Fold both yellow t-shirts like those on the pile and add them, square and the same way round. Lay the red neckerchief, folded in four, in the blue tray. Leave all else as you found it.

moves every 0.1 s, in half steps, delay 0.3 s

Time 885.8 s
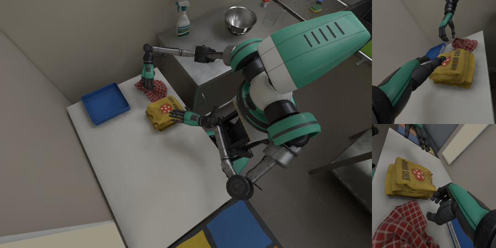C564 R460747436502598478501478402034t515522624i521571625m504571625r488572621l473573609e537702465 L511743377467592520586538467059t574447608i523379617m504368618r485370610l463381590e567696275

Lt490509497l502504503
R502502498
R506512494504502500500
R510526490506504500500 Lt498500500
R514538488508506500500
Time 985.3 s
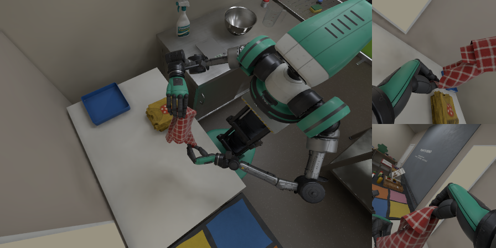C564 R505653334507574433505433426000t514536625i518548625m504547625r488547622l473556608e526693436 L516713325440514579578489561000t515460625i521451625m505453626r488453622l473451609e643700274

R487518536502500506500 L497474474478518489500
R489520534504502504500 L495472472476518489500
R493524530504502504500 L495468470474518489500
R499526524502502506500 L495466466474520489500
R507526516502502508500 L495466466472520489500
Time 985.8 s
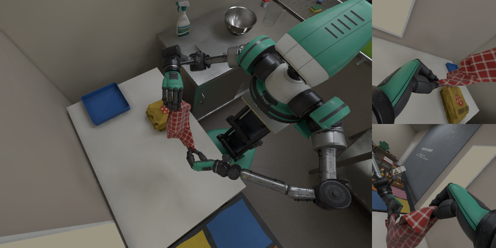C564 R500658345503575434507434425000t514536625i518548625m504547625r488547622l473556608e529695445 L516707318458537583587490549000t515459625i521451625m505453626r488453622l473451609e633656267

R512526508504500508500 L493464470470520493500e470414553
R516526505504500506500 L495464472470520495500e483448537
R518526505504502506500e513506528 L495464472470520495500e491468524
R520526507504502506500 L495464474470518493500e491476520
R520526509504500508500 L493462476470518495500e489476522
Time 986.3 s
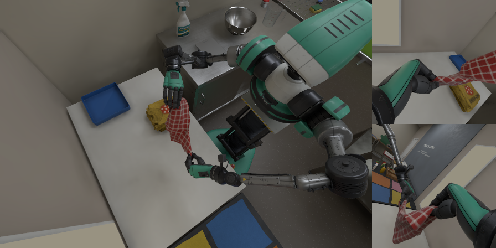C564 R500665350498577436510437423000t514536625i518548625m504547625r488547622l473556608e532699451 L516699309476560576593493535000t514459625i521451625m505453626r488453622l473451609e625631279

R520528511504500508500 L493462476472520495500e487478522
R520528511504502506500 L493462476472520495500e485480525
R522526509504502506500 L493460478472520495500e483482525
R522528507504500506500 L493464480472520495500e481486525
R518524507504500508500 L491460482470520495500e481484527
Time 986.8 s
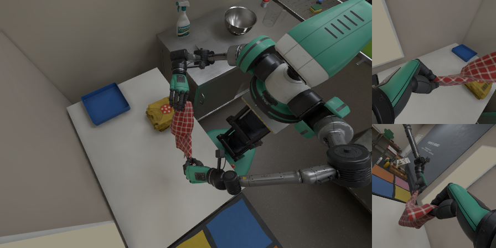C564 R505672353492579439513440421000t514536625i518548625m504547625r488547622l473556608e536701458 L515690302491579561598496520000t514459625i521451625m505453626r488453622l473451609e622625285

R516526505504500508500 L491462484470518497500
R516526503504500508500 L494462488472518501500
R518526497504502510500 L494464488472518503500
R522524491504502510500 L496464488470518505500e496492512
R525524483504500510500 L496462488470520507500e502494506
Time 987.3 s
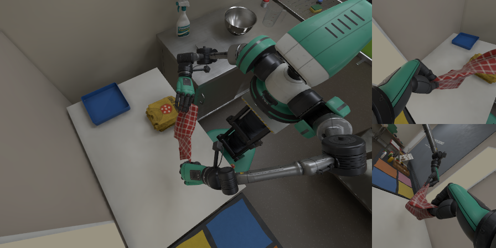C564 R510679355486580442515444419000t514536625i518548625m504547625r488547622l473556608e540703463 L513681296503593538600495504000t514459625i521451625m505453626r488453622l473451609e617621291

R527526475504500510500 L496462488472520507500e502496502
R529524469504500510500 L496462490472518507500e502494504
R531524467504500510500 L496464490472518507500e502494506
R533522463502500510500 L496464492472518505500e500494506
R533520461502500510500 L496464494472518505500e500494506
